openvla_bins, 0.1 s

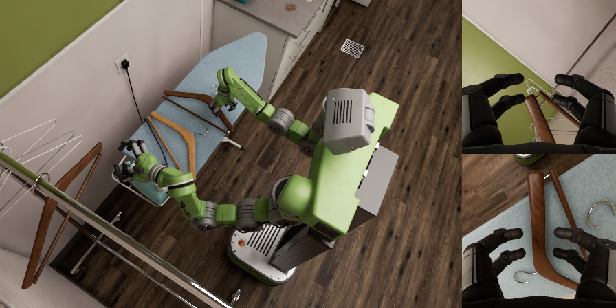R -42 -218 1606, -10 47 88, -85 42 -32, 44, tips 18 -30 130, 18 30 130, -18 30 130, -18 -30 130. L -360 7 1035, -85 -33 41, -29 94 17, 44, tips 18 30 131, 18 -30 130, -18 -30 130, -18 30 131. Camera 2257, 10 -46 -88

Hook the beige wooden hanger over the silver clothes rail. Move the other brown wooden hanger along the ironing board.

128 128 128 128 128 128 88 128 128 128 128 128 128 128 128 128 128 128 128 131 126 141 118 134 134 89 128 128 128 128 128 128 128 128 128 128 128 128
